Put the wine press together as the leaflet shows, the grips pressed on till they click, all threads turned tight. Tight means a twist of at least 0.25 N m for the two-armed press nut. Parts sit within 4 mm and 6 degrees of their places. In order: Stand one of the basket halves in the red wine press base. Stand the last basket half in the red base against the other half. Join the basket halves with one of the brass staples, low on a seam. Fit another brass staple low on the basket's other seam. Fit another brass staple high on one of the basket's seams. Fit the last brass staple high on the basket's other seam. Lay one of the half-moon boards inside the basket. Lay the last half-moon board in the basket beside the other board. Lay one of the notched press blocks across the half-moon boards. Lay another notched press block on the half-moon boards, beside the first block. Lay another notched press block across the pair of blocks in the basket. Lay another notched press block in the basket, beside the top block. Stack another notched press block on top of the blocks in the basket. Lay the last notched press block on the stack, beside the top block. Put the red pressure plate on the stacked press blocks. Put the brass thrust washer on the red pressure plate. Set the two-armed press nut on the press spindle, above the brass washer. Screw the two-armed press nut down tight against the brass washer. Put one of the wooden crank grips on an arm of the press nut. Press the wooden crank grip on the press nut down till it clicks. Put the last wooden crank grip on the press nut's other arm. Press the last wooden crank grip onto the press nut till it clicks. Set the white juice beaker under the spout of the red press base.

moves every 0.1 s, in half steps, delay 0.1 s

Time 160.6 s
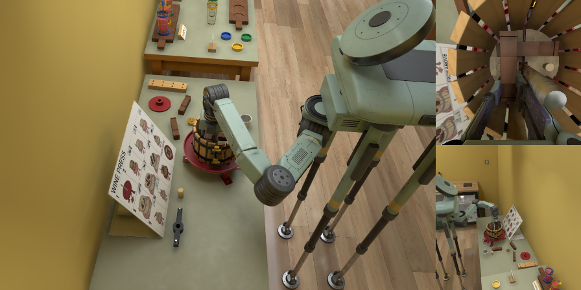C549 R505761481493600505600507498025e553717401

hold
R500504500
R497504501
R496504500
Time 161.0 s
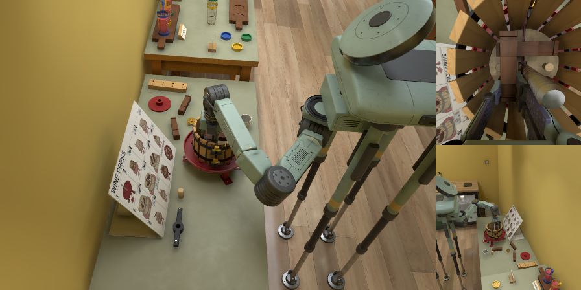C549 R506761481493600505600507498025e554717400

hold
R496504500
hold
hold
hold
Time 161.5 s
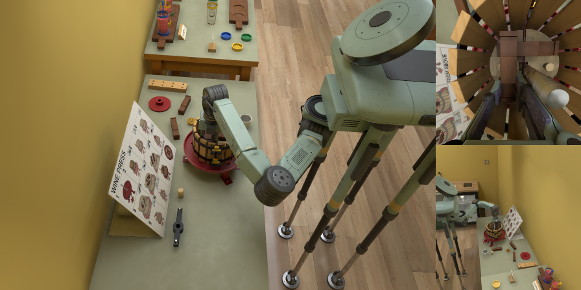C549 R505761481494600506600506498025e553717401

R498502499
R498498499
R497498501
R497500501
R496500500
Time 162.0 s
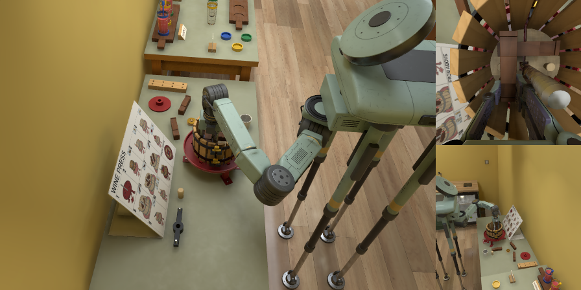C549 R505761481493600505600507498025e553717401

R496500500
hold
R500502500
R502502501
hold
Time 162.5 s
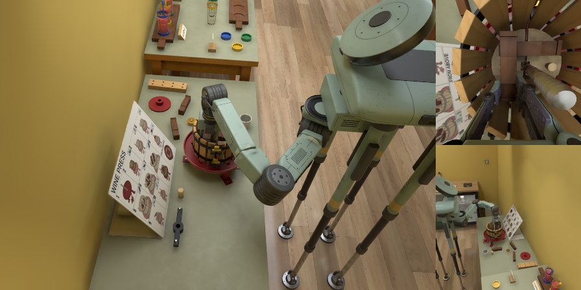C549 R504761481493600505600507498025e553717401

R503502499
R504502500
R503504499
hold
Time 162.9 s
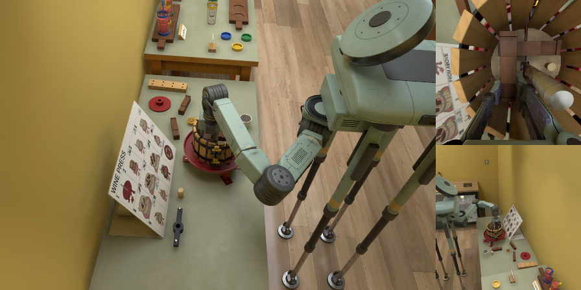C549 R505761481493600505600507498025e553717401

R500504500
hold
hold
hold
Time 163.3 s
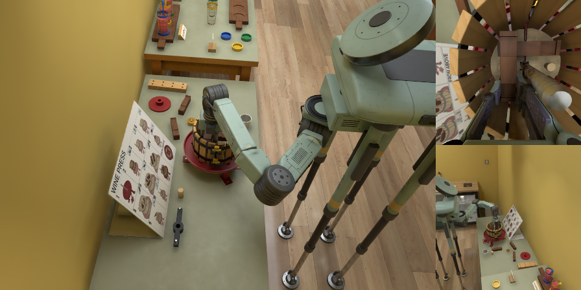C549 R505761481493600505600507498025e553717401

R500500500
R500496500
R500494500500498500500
R502494501497496501500
R502496501497496501500
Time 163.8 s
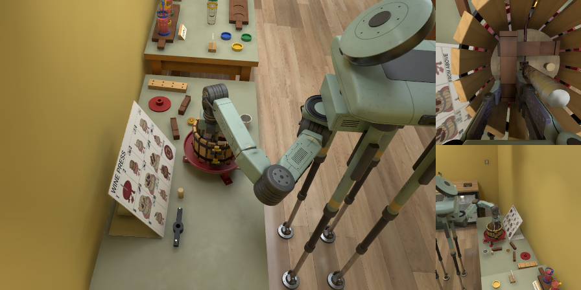C549 R505760481493600505600507498025e553716401

hold
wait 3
R498502499
R498504499
R500504500
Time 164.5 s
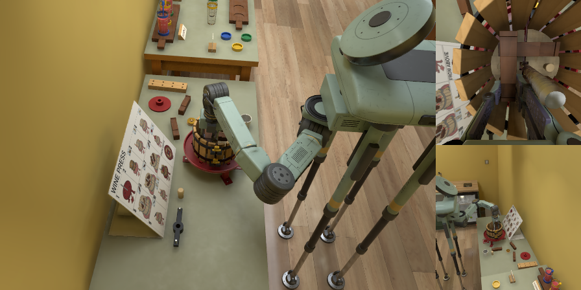C549 R505760481493600503600507500025e553715401

hold
R501502498
hold
R503500499
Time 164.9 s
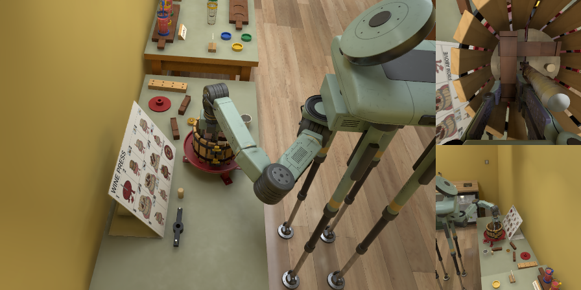C549 R505761481493600503600507500025e553716401

hold
R502500501
R502502501
R500504500
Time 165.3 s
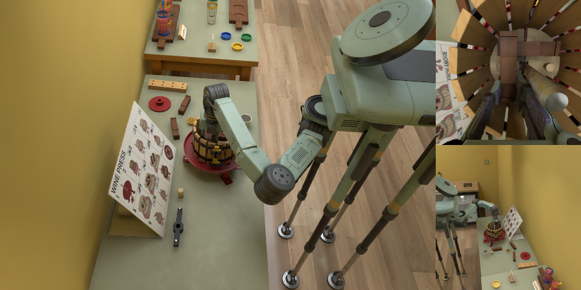C549 R505761481493600503600507500025e553716401

hold
hold
R500500500
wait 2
R497500501498502499500
R494500501498504499500
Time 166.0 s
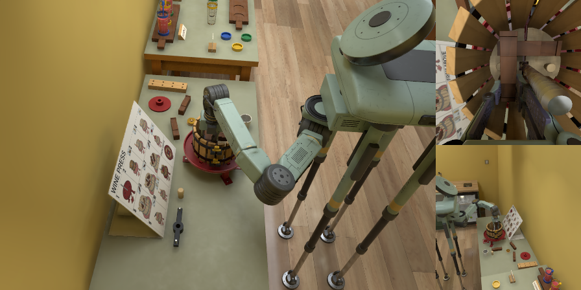C549 R505761481493600503600507500025e553716401

R494500501
hold
R500500500
hold
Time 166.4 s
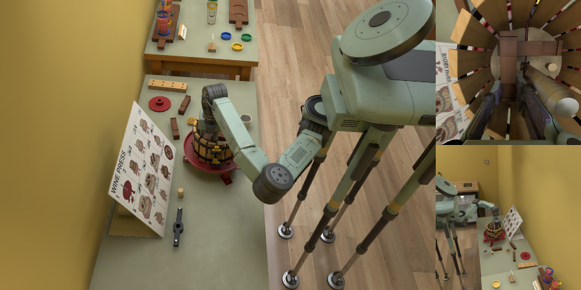C549 R505762481493600503600507498025e552716402

hold
R502500501500500500510
R502500501500500500504
R500500500
hold
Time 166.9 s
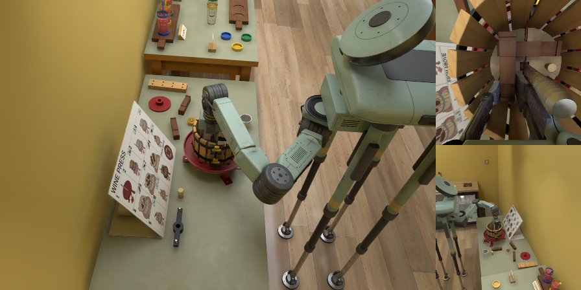C549 R505762481493600503600507498029e552716402

R500492500
R500480500
R500458500
R500436500
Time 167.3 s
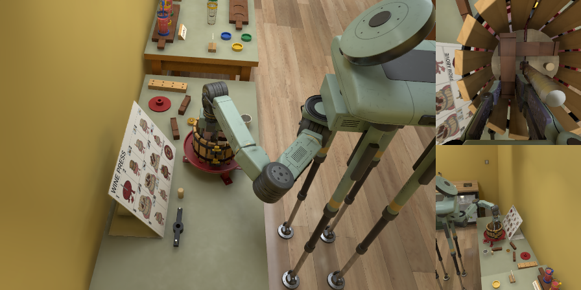C549 R505758481493600503600507498029e552715402

R500420500
R500410500
R497424498500490500500
R490444496500474500500
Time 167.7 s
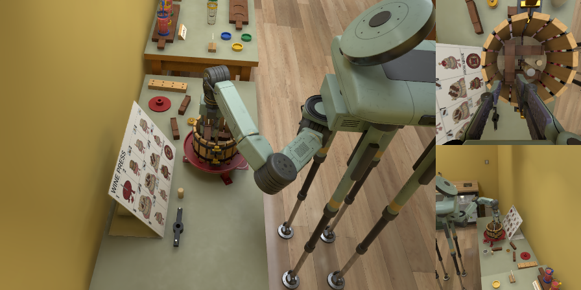C549 R505741481493600503600507499029e553707404

R483470494501456498500
R477490491499438497500
R474504489499430497500
R474508489500426500500
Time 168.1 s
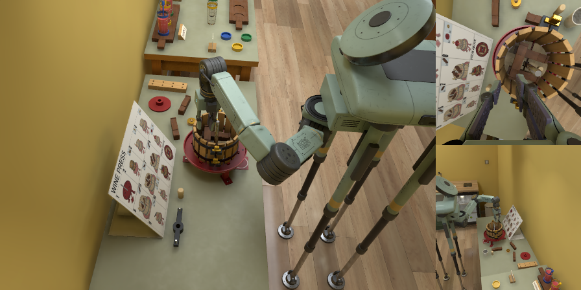C549 R501736479494600500594505535029e554699407

R474508489502426501500
R474506489503426499500
R474506489501426498500e490496508
R474506489500426500500e481510507
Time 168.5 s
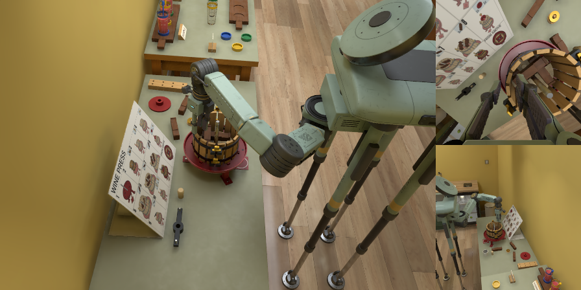C549 R495737477495600498561504579029e555692409

R473508490500426500500e488502509
R474508489502426501500e495490511
R474506489502426501500e487506506
R474506489502426501500e485508505
